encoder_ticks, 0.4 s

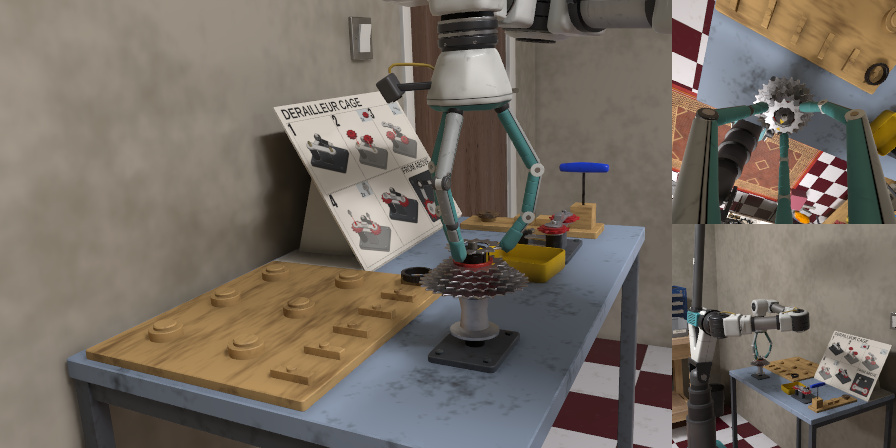R joints 100 41 -85 128 -82 94 2, 350 -80 126, 0 0 -100, -8 -100 0, 54, tips 0 -33 199, 29 17 199, -29 17 199. Torso joints 290. Camera 110 588 322, 51 -83 -23, -86 -51 -7
3191,2517,1077,3503,1114,3119,2067,54,0,-33,199,29,17,199,-29,17,199,290

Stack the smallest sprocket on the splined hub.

3186,2519,1074,3503,1107,3117,2058,39,0,-27,198,21,12,198,-21,12,197,290
